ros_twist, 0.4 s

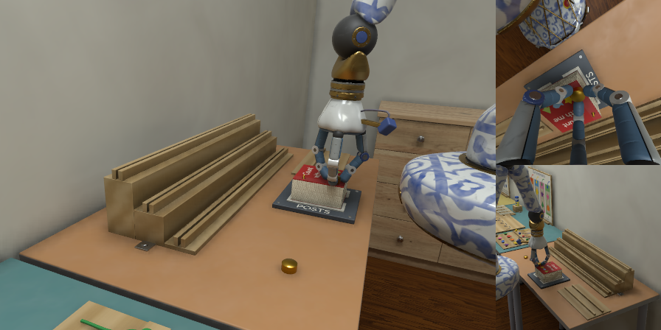R 347 41 76, 1 0 -100, 87 49 1, 19, tips 0 -18 146, 15 9 146, -15 9 146. Base. Camera 277 701 301, 34 -89 -31, -93 -37 5

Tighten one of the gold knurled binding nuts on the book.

twist: {linear: {x: -0.001, y: 0.000, z: 0.000}, angular: {x: 0.01, y: 0.00, z: -2.15}}
gripper: {position: 0.005}
thumb: {thumb_x: 0.000, thumb_y: 0.000, thumb_z: 0.000}
index: {index_x: 0.000, index_y: 0.000, index_z: 0.000}
middle: {middle_x: 0.000, middle_y: 0.000, middle_z: 0.000}
cmd_vel: {linear: {x: 0.000, y: 0.000}, angular: {z: 0.000}}
